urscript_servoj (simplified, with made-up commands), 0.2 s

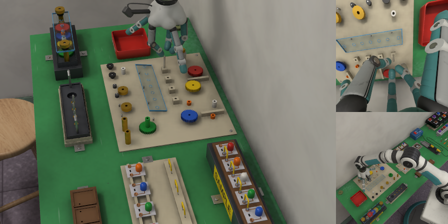R joints -7 49 76 0 55 -1, 701 81 79, 0 0 -100, 99 14 0, 16, tips 0 -16 147, 113 -37 129, 9 13 146, -10 13 147, -113 -37 129. Torso joints 668. Base. Camera 64 -922 904, 41 63 -66, 85 -53 1
servoj([-0.1245, 0.8539, 1.3326, -0.0003, 0.9555, -0.0138])
rq_move(229)
set_thumb([0.000, -0.016, 0.147])
set_index([0.113, -0.037, 0.129])
set_middle([0.009, 0.013, 0.146])
set_ring([-0.010, 0.013, 0.147])
set_little([-0.113, -0.037, 0.129])
set_torso([0.668])
set_base([0.000, 0.000, 0.0000])

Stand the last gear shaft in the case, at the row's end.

servoj([-0.1335, 0.8747, 1.3317, -0.0003, 0.9350, -0.0048])
set_thumb([0.000, -0.017, 0.147])
set_index([0.113, -0.036, 0.129])
set_ring([-0.010, 0.014, 0.147])
